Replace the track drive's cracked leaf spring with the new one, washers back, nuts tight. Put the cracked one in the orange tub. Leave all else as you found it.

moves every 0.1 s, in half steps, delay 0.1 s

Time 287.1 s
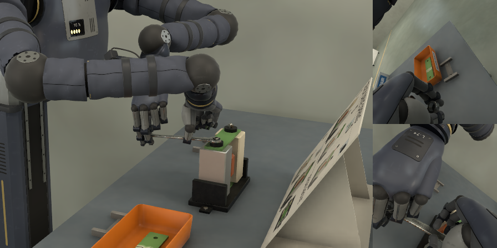C518 R503609552490599512519490598004t518532606i518557609m506545565r490542557l478541552e430567514 L481610556514599498519500598005t515464624i524444626m506444625r490459565l479461558e524563648

Rt499495501i499505500
Rt500499499i499506499m500499503r500498502l500499502
Rt500502499i499504499m500499506r500499504l501497503
R498500502500502500500t500502500m500500506l501498504 L504500509500506500500
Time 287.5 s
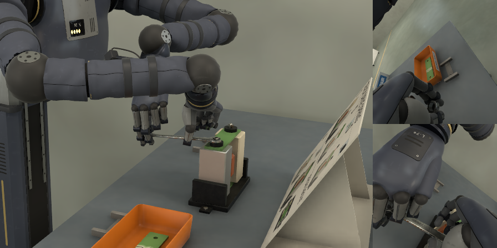C518 R503609552490599512519490598011t518528606i518564608m506544567r490541558l478541553e430567514 L481610556514599498519500598005t515464624i524443626m506444625r490459565l479461558e524563648

R492502507500508500500m500500505r500500502l501499503 L507500526500520500500
R493502513500516500500m500500503r500500502 L512500539500530500500
R498500516500524500500r500500502l500500502 L515500544500534500500
R504498517500530500500m500500501r500500502 L520500548500534500500t500501501i499502499m500499500r500500501l500500501
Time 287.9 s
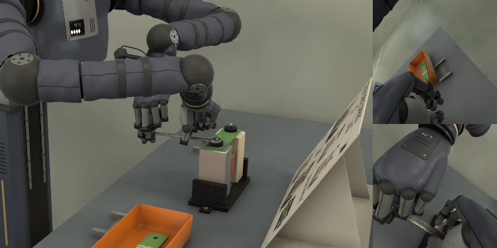C518 R502610553491599513527490596010t518529607i517565608m506544573r490541562l479539557e427567513 L482610561513599495534500594007t515463624i525440627m506442626r490459565l479461558e526563653

R506500518500532500500m500500501r500500502l500500502 L524502548500534500500t500502500i498504498
R505500515500522500500r500500502 L519500535500524500500t500501500i498506498m500503498
Rr500500502l500500501 Li498508498m500506498
R502498502500502500500i500499500 L507500508i498509497m500507497
